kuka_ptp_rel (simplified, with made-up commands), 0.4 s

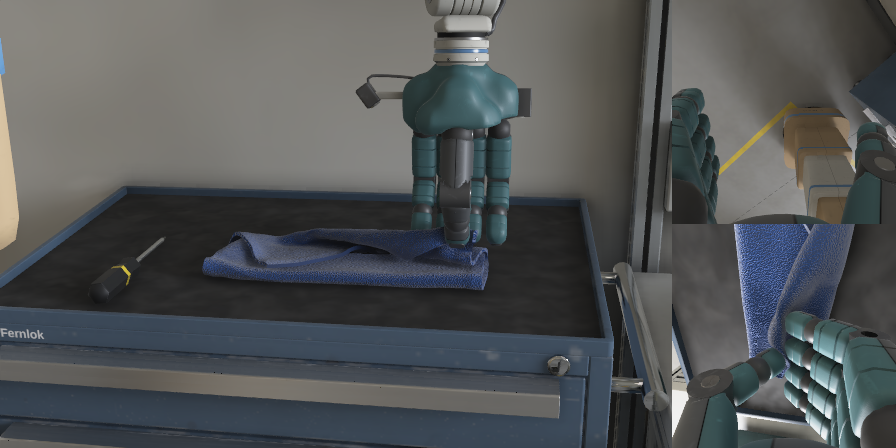R joints -32 85 76 98 -68 18, 182 -722 59, -11 10 -99, 70 -70 -15, 0, tips 0 -12 177, 43 12 182, 14 12 182, -14 12 182, -43 12 182. L joints 49 13 57 15 -104 97, 651 241 98, 0 0 -100, 0 -100 0, 156, tips 0 97 180, 43 -93 183, 14 -93 183, -14 -93 183, -43 -93 183. Torso joints 728. Camera -586 -41 407, 79 -53 -32, -57 -82 -3

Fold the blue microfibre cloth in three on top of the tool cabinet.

R: PTP_REL {A1 0.73, A2 -0.51, A3 -0.53, A4 -0.58, A5 -0.56, A6 -0.19}
